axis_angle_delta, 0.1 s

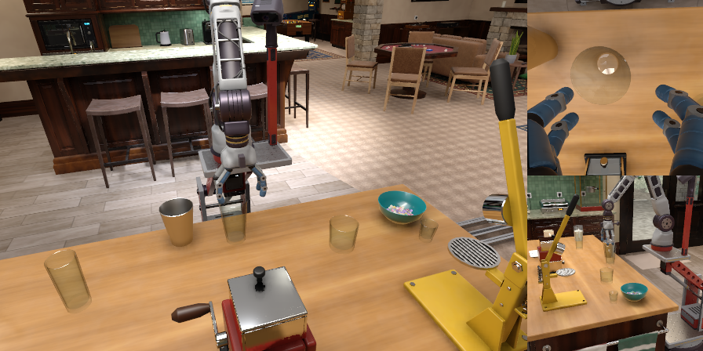R 617 -58 184, 1 0 -100, 0 100 0, 100, tips 18 -58 146, 18 58 147, -18 58 147, -18 -58 147. Base. Camera 1404 -209 673, -85 24 -48, 28 96 -2

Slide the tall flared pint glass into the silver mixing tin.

position: -1.1 -0.8 -0.7; rotation: -0.74 0.67 -0.13 0.2; gripper: 10.0; thumb: 0.0 -0.1 0.0; index: 0.0 0.1 0.0; middle: 0.0 0.1 0.0; ring: 0.0 -0.1 0.0
base: 0.0 0.0 0.0
